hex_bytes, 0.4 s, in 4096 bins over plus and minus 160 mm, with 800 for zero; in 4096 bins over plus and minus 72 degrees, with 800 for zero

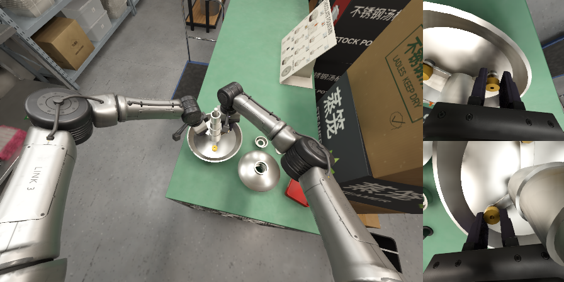R 69 625 373, 0 98 -19, -100 0 -2, 22. L -49 625 356, 16 98 11, -51 -1 86, 23. Base. Camera 717, 0 90 43, 100 0 0

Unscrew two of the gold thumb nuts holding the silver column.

800800800803804802A26802806801807802805A1D800800800
